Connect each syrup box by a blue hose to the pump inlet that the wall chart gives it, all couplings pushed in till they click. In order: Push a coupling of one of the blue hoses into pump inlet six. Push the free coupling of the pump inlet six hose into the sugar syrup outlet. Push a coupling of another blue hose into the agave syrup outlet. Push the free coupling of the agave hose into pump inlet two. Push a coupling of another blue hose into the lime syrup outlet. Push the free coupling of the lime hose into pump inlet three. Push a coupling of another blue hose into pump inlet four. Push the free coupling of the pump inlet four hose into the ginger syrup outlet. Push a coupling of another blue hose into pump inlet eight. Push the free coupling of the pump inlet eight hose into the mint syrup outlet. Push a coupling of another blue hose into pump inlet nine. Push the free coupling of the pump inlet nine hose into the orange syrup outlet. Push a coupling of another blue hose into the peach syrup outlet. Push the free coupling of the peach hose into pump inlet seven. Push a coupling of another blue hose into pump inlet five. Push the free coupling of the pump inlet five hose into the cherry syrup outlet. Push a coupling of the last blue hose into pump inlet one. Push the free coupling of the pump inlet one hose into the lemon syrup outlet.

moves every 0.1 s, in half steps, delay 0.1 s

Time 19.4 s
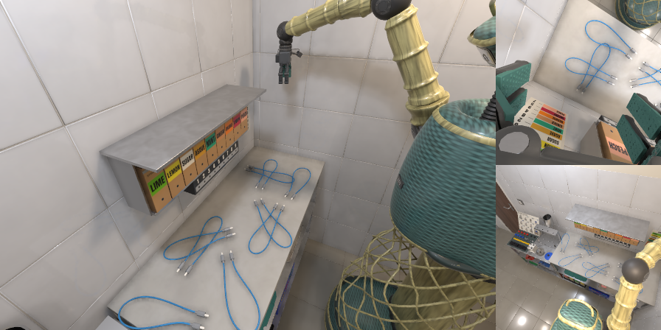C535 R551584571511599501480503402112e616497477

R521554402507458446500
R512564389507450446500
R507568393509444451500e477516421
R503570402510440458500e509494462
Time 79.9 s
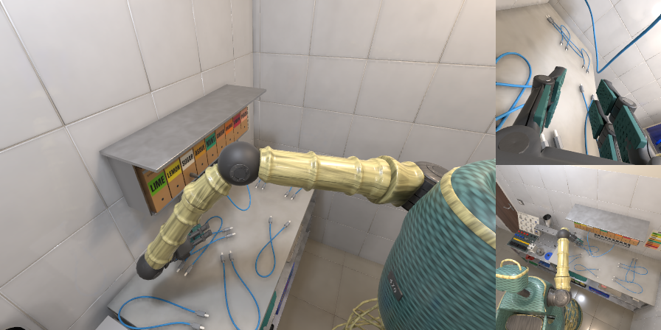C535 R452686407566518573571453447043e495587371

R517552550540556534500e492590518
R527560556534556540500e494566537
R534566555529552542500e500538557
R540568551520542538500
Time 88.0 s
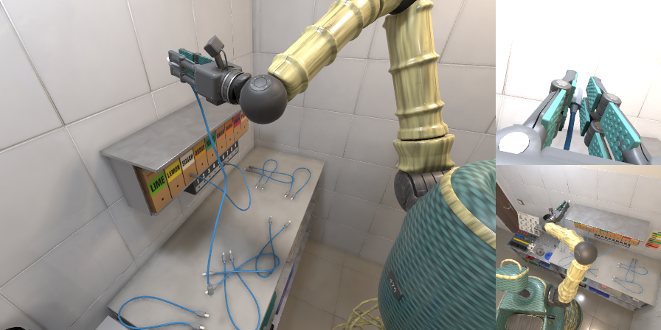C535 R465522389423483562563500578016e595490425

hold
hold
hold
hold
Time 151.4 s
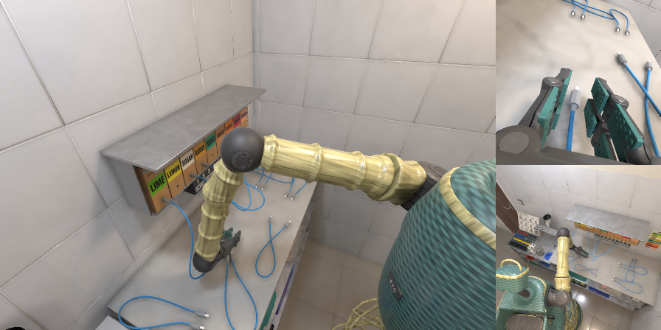C535 R481712420538545581590500457029e498573375

R503510503
R503510503
R505510504500502500500
R505508504
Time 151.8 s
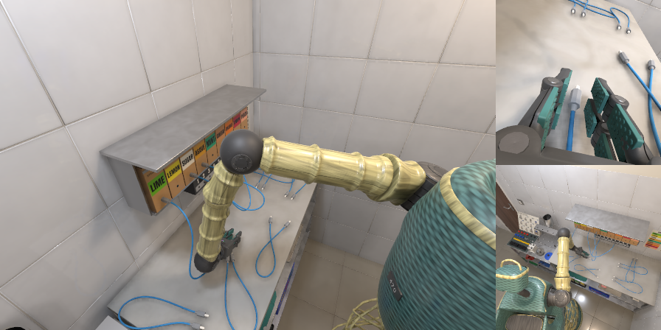C535 R481715421539545580590500457029e497575376

R505508504
R503510503
R503510503
R502508505
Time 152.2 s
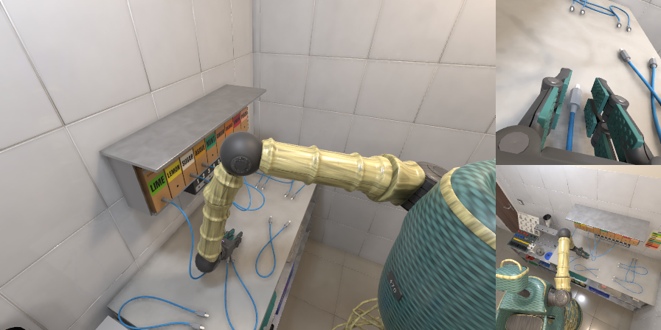C535 R482717422539545580590500456029e497577377

R504508506
R504508506
R500500500
hold
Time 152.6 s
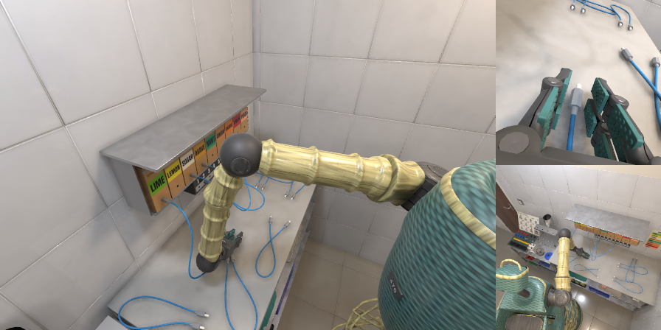C535 R482718423539545580590500456029e496577377

hold
hold
hold
hold
R501500498500500500471
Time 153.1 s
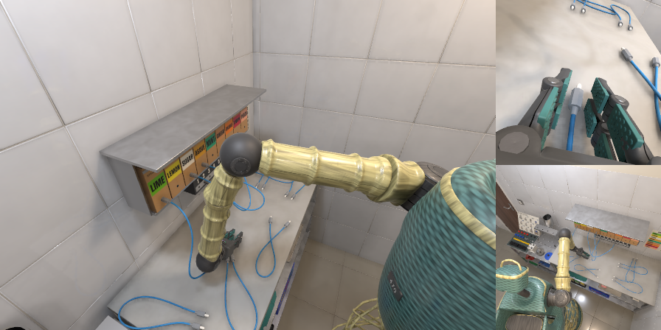C535 R482718423539545580590500456029e496577377

hold
hold
hold
hold
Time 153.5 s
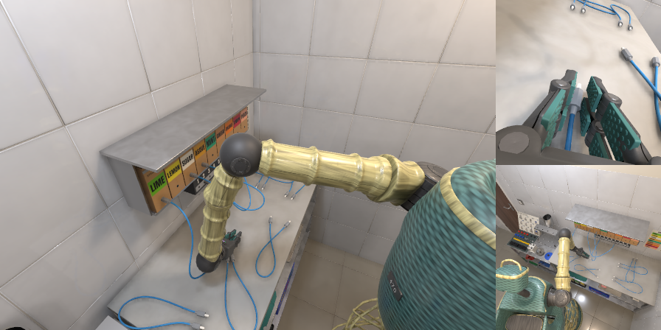C535 R482718423539545580590500456017e496577377

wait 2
R503498499
R512488499496498498500
R523474497491496496500
R552446497477490494500
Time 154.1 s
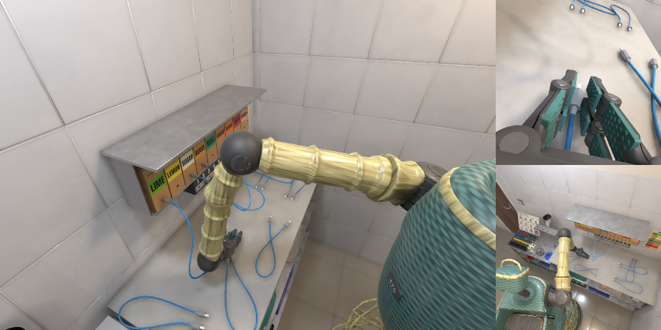C535 R485715422538547580591497458016e498573378

R578424498464484492500
R584408503459476492500
R581404506459470492500
R567404509462464496500
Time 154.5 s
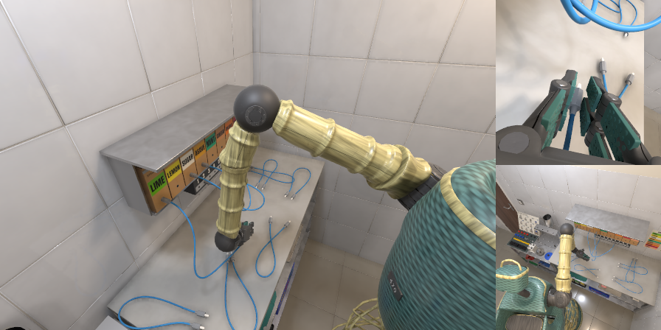C535 R501697423527566570596483478016e512542391

R551406513467460500500
R541406517471460502500
R533408520474460504500
R524412520478458505500
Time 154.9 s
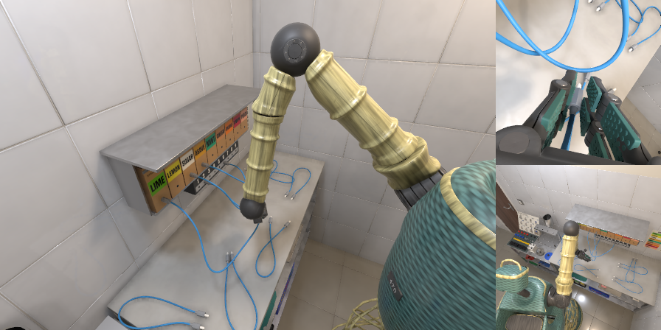C535 R511677426506581558598484513016e537514405

R518414524481458509500
R511416525482460511500
R504418530485462513500e637430528
R497424536489464515500e624442508
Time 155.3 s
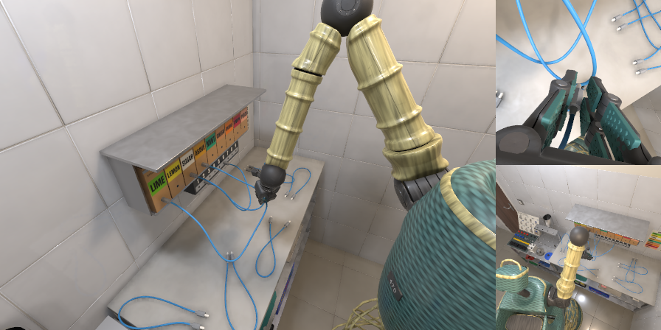C535 R513658432483588544590496544016e568497417

R485432537492468516500e617464534
R474446543495472520500e602488565
R462462553499476522500e585514592
R451482554503478523500e568542619
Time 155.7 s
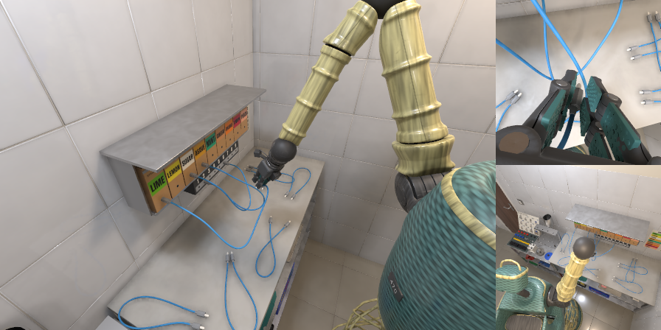C535 R508646441462586535578509562016e590493429

R441498552506480525500e548562625
R435508550510482527500e524570616
R433518546514482526500e511588620
R427530544519482526500e501610628
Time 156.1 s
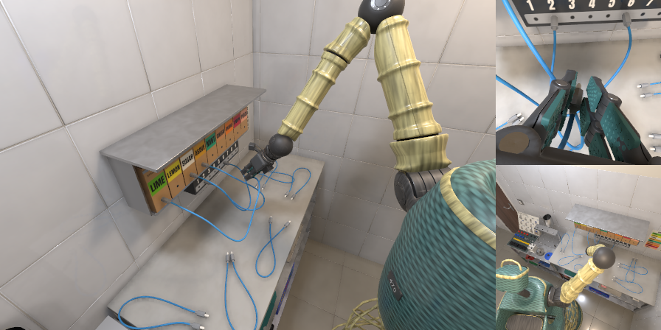C535 R495647452442575533565517574016e596508454

R424540546525482527500e485626623
R417544546533482528500e468632608
R415548540537482530500e453632588
R421546534536484527500e450626570
